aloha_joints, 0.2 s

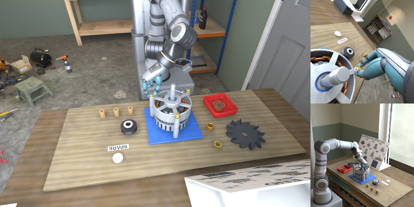R joints 23 0 28 109 -39 75 102, 418 -73 129, 0 0 -100, 8 -100 0, 3, tips 13 28 104, 13 51 106, 6 38 53. Torso joints 405. Base. Camera 913 -127 527, -74 10 -67, 14 99 -1
[0.401, 0.000, 0.493, 1.906, -0.672, 1.312, 1.780, 0.04, 0.013, 0.028, 0.104, 0.013, 0.051, 0.106, 0.006, 0.038, 0.053, 0.405, 0.000, 0.000, 0.000]

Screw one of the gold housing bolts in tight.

[0.391, -0.230, 0.344, 2.111, -0.517, 0.868, 1.097, 0.06, 0.013, 0.026, 0.104, 0.013, 0.052, 0.106, 0.006, 0.038, 0.053, 0.405, 0.000, 0.000, 0.000]
